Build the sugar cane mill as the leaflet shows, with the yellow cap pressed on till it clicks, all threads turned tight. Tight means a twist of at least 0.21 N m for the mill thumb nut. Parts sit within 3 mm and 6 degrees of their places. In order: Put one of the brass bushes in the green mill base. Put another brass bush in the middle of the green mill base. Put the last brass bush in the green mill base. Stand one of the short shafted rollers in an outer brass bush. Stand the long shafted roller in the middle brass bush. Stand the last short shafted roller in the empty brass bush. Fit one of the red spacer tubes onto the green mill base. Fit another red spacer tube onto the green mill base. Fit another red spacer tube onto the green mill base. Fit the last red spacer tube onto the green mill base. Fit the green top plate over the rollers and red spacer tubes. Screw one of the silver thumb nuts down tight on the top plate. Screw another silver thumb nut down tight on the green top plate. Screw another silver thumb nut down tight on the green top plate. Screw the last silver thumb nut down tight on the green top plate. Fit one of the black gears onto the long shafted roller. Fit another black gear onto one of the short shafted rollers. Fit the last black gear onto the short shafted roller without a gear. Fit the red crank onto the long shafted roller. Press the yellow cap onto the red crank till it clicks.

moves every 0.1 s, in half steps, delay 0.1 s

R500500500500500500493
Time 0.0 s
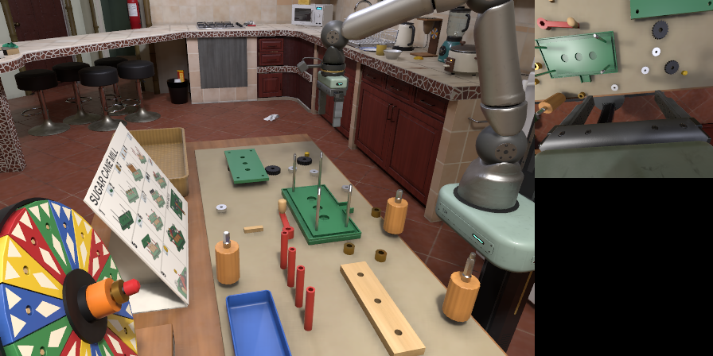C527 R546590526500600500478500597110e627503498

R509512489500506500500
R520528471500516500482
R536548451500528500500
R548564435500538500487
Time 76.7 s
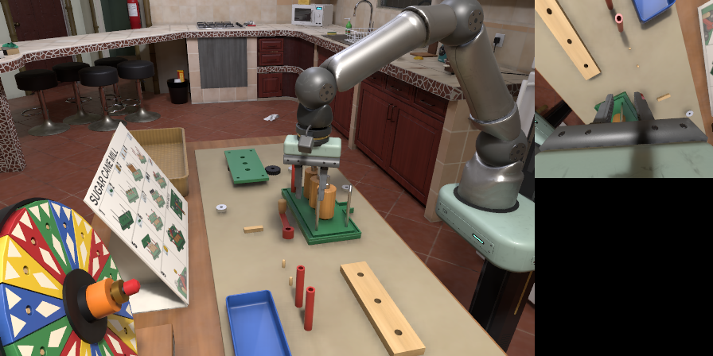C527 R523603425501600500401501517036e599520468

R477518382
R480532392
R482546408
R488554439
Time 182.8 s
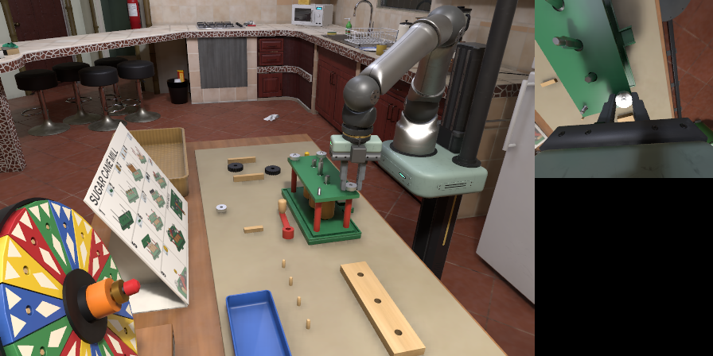C527 R552612460500600500600500500027e615525519

R498500500500500500510
hold
hold
hold
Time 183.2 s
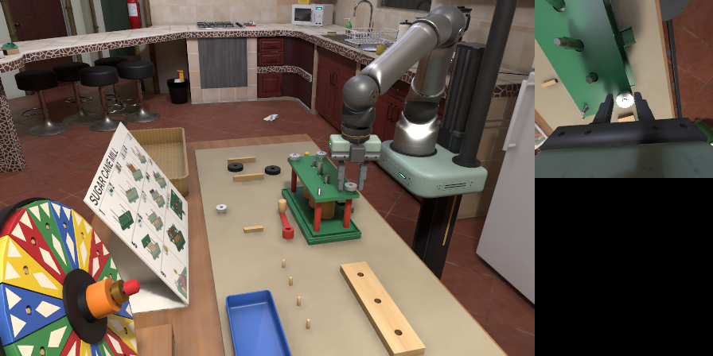C527 R552612460500600500600500500037e614525519

R502500500500484502500
R502500500500458500500
R500500500500430500500
R498500500500408500500
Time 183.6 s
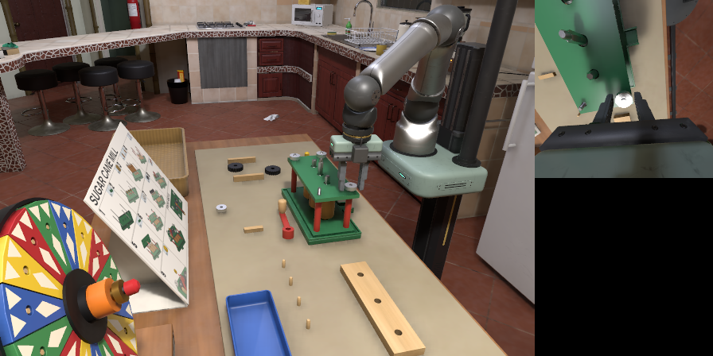C527 R552612460500600500598500522037e613524521

R500500500500396500500
R500500500500392500500
R500500500500390500500
R500500498500390500500
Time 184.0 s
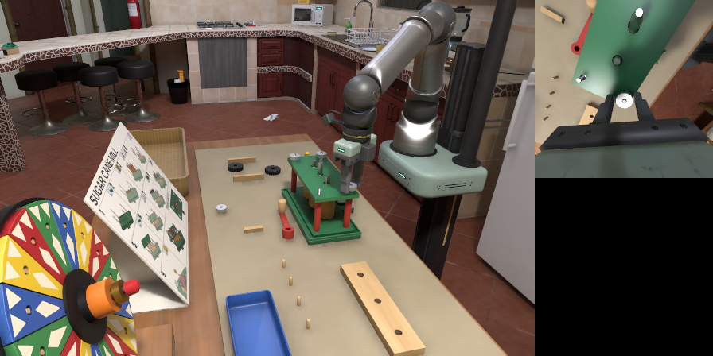C527 R552612460499600500553501585037e608522525

R500500498502390500500e483498510
R500500500502390500500
R500500500500390500500
R498500500500392498500
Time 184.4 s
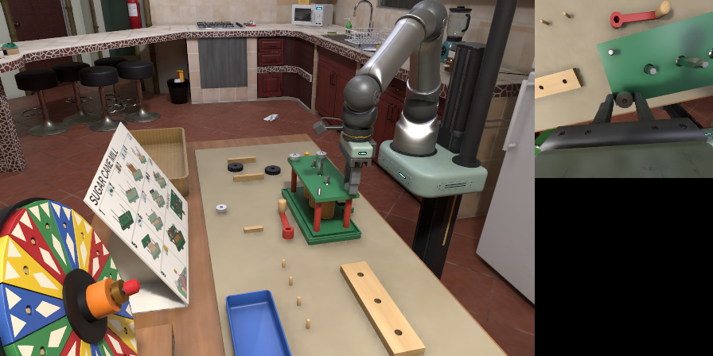C527 R552612460499600500472500596037e603521527

R500500500500392498500
R502500500500392500500
R500500500500392500500
R500500500500390500500
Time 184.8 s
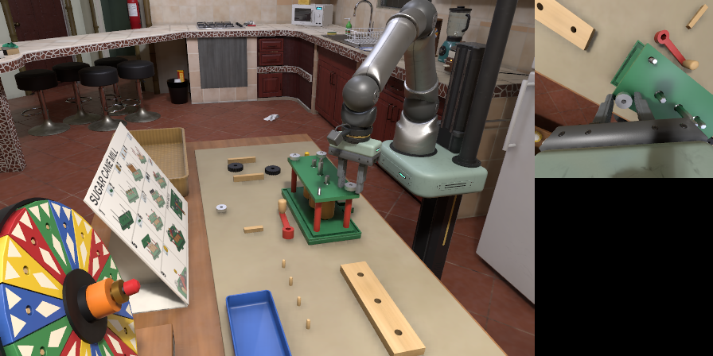C527 R552612460500600500410500545037e598521531

R500500500500390500500
R502500500500392500500
R500502500500392500500
R498500502500390500500e485502510
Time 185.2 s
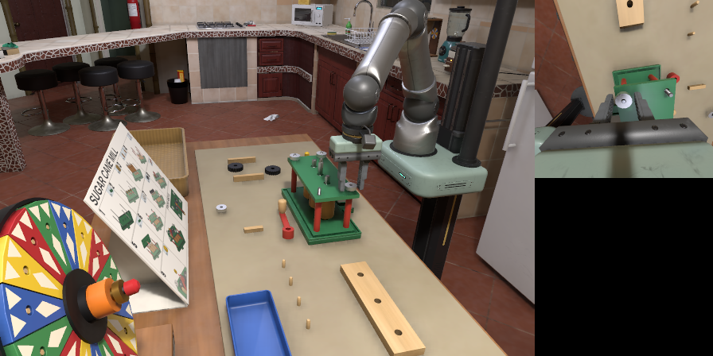C527 R552612460500600500407500464037e593522534

R500500502500390500500
R502500500500392500500
R498500500500400500500
R500500500500412500500
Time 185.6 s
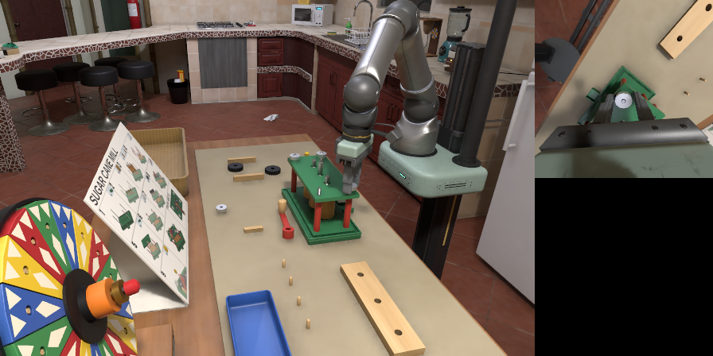C527 R552612460500600500464500407037e589523537

R500500500500438500494
R500500500500472500500
R500500500500494500494
hold
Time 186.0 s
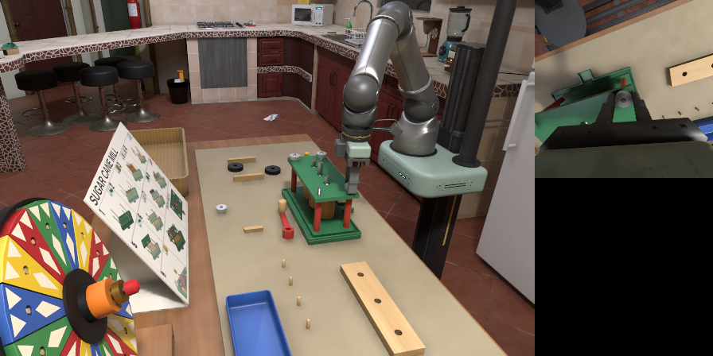C527 R552612460500600500501500400027e587523538

R500500498500500500494
hold
R500500498500516500494
R500500498500544500500
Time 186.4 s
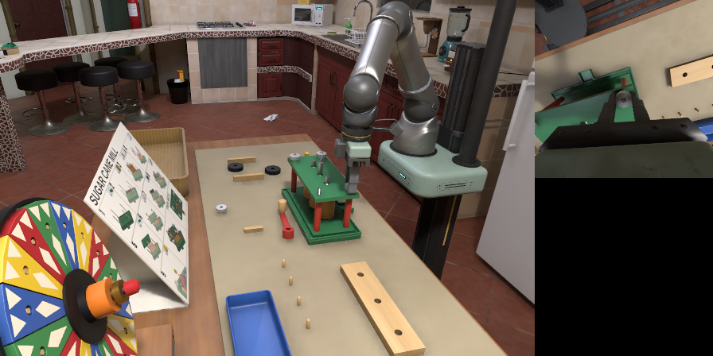C527 R552612460500600500499500400027e587523538

R500500498500572500500
R500500498500594500500
R500500498500608500500
R500500498500614502500
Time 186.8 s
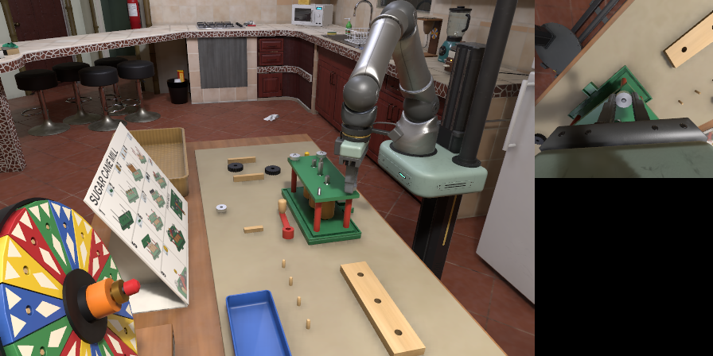C527 R552612460500600500436500423027e591522535

R500500498500614502500
R500500496500614500500
R500500496498612500500
R500500496500612502500
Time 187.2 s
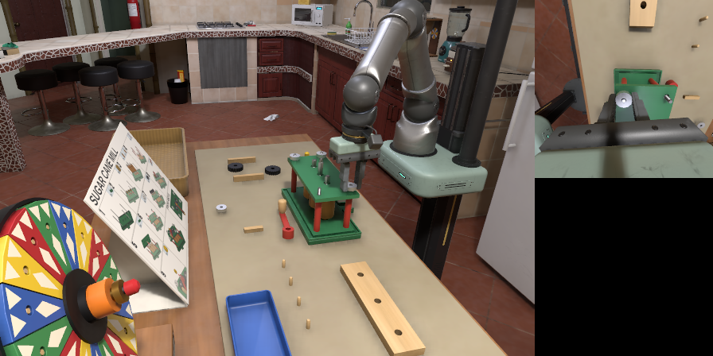C527 R552612460500600500401500487027e596521532

R498500496500614502500
R498500496498614502500
R498500496498614502500
R498500496500612502500
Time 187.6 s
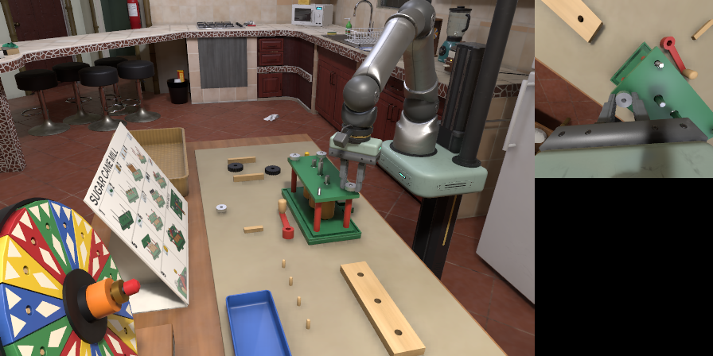C527 R552612460500600500425500566027e601521529

R498500498500612502500e528502480
R498500498500614502500
R498500498500614502500
R498500498500614502500
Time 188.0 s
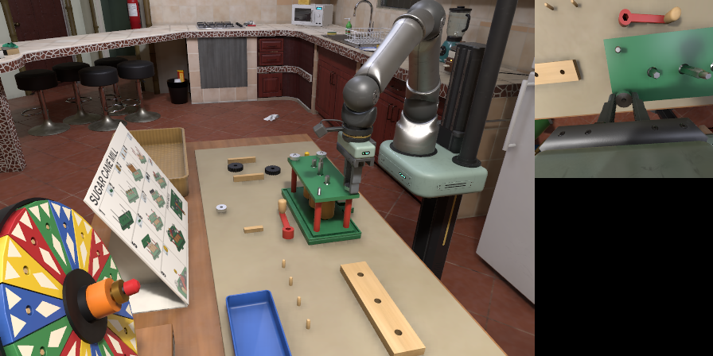C527 R552612460501600500500500600027e606522526

R498500498500614502500
R498500498500612502500
R498500500500612502500
R498500500500614502500
